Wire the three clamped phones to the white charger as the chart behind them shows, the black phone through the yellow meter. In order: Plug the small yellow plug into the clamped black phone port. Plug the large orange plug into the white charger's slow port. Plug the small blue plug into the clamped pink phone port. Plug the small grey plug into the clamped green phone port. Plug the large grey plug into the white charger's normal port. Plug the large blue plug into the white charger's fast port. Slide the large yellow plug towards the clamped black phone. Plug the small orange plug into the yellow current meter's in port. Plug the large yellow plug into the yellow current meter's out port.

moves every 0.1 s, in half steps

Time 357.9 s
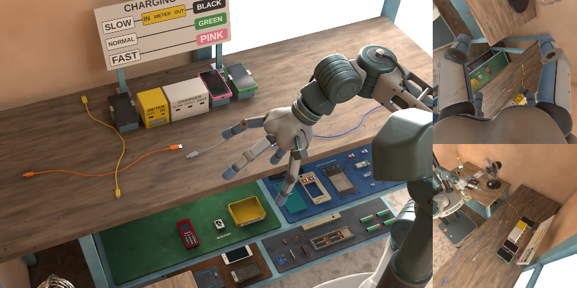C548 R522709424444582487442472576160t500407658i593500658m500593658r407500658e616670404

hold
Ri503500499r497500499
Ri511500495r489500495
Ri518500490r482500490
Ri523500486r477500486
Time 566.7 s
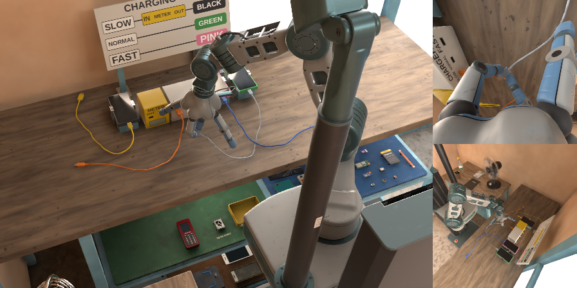C548 R488764506484598507457500410012t500485657i615500646m500515657r387500647e555661478

R540470573507500517500r501500501
R538472573506498515500i499500500
R538474573508496514500i497500502
R538474573508496514500
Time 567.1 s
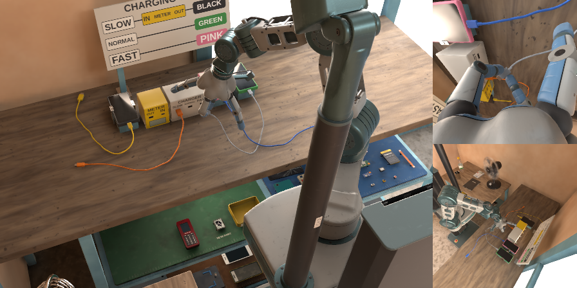C548 R496758522473596512458500409011t500485657i613500647m500515657r388500648e566660479

R538472573506496515500
R531476574505498513500
R508488564504498511500
R481502550505498507500
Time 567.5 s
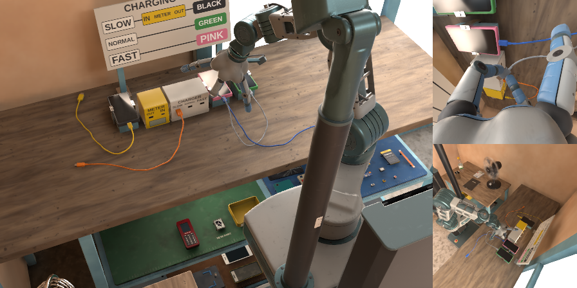C548 R501753536464592515461500408011t500485657i611500648m500515657r388500648e571660483

R468510532
R469510519
R484506508
R494502502
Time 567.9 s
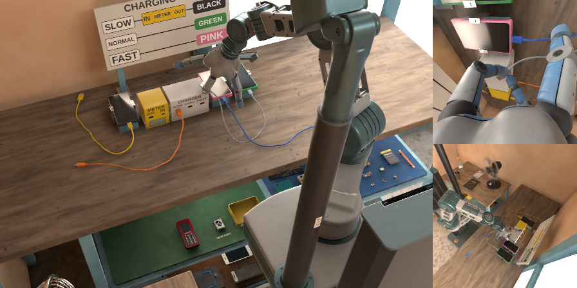C548 R496755541463592516461500408011t500485657i611500648m500515657r388500648e566662487

hold
hold
hold
R500504500
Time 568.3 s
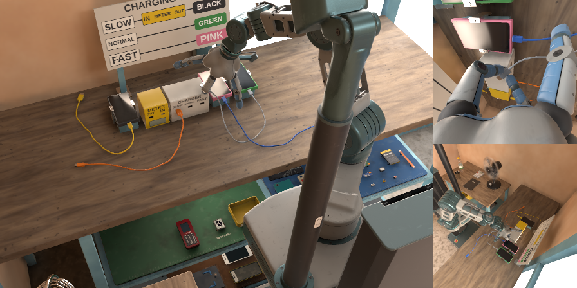C548 R496755541463592516461500408011t500485657i611500648m500515657r388500648e566662487

R498508501498500501500i501500500m500496498r499500499
R498510501
R500508500
R500508500i503500497
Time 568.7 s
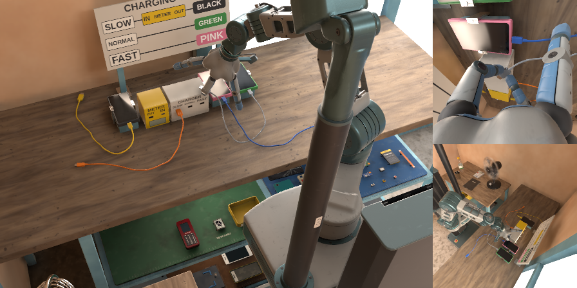C548 R495757541463592515461499408011t500485657i612500648m500515657r388500647e566663488

R500508500i505500496
R500508500i504500497
R502508499i499500501
R502510499500500500500i498500501
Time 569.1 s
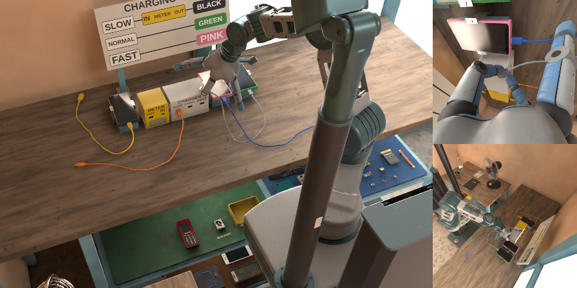C548 R495758541463591515461500408011t500485657i615500646m500515657r387500647e565663488

R502510499i501500499
R502510499i501500499
Ri499500501
R502508499
hold
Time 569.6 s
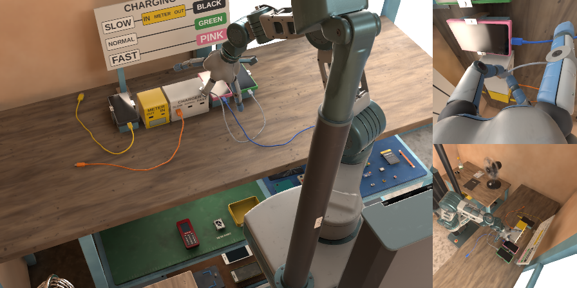C548 R495758541462591516461500408012t500485657i614500646m500516657r387500647e565663488

Ri500500499
hold
hold
R502510499t500502500i499500501
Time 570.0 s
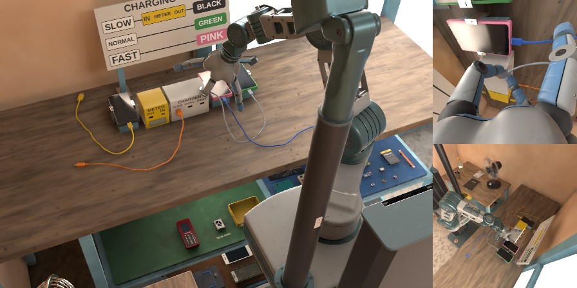C548 R495758541462591516461500408012t500485657i614500646m500516657r387500647e565663488

hold
hold
hold
hold
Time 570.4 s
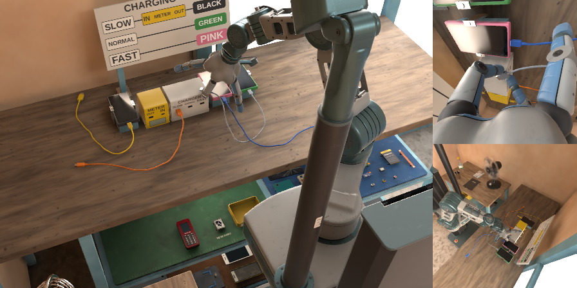C548 R496759541463592515461500408012t500485658i613500647m500516657r387500647e565663488

hold
hold
R508492493500506500500t500503498m500495498
R519484484500514500500i499500501m500494498r501500501
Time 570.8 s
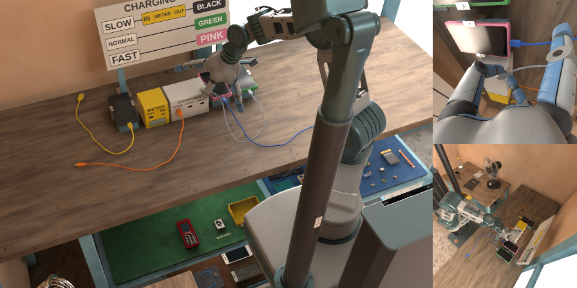C548 R496759541463592516460499409012t500484658i613500647m500516657r387500647e566663488

R530484473499528498500t500504498i498500501r502500501
R531492464499538498500
R508502460497544499500i498500501m500494497r502500501
R480508461497546497500
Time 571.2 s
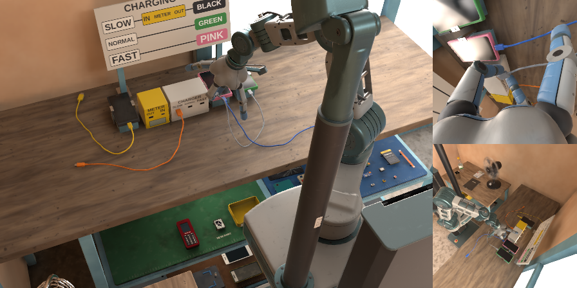C548 R501757534468592524438499421012t500485657i611500648m500516658r390500648e570659480

R457514461499546496500
R446518461499546496500
R444520462499546496500
R446522468499544496500e428518496
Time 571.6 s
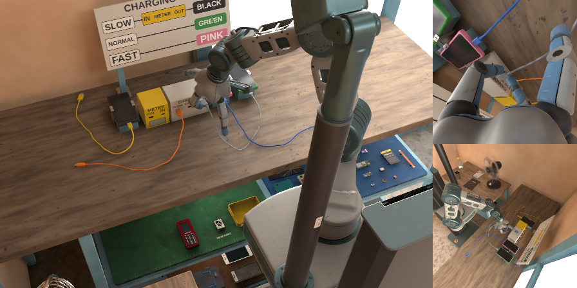C548 R492760526479593531416499446012t500485658i610500649m500516657r390500649e558660478

R457532483499532498500
R475542501500518500500
R485538512
R493526514
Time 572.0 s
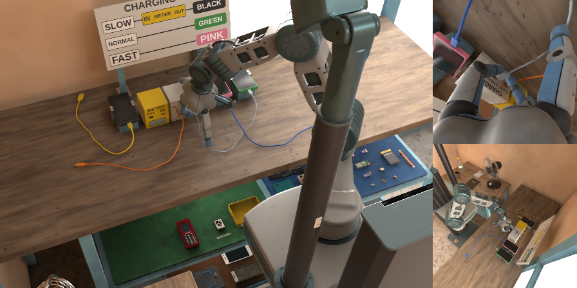C548 R485768526485593533408500460012t500485657i610500649m500516657r390500649e547664479

R498512507
hold
hold
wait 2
R500498504502500499500
